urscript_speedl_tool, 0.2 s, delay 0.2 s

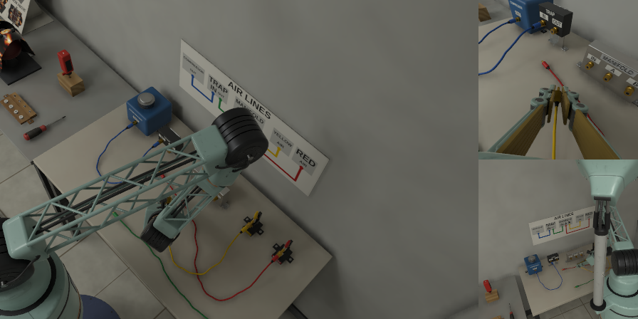R -60 1560 812, 4 69 73, 100 3 -9, 13. Base. Camera 2455, 12 83 55, 99 -14 0

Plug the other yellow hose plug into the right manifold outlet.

speedl(in_tool([0.029, 0.153, 0.016, -0.54, 0.00, 0.53]), a=5)
rq_move(255)
set_base([0.000, 0.000, 0.00])
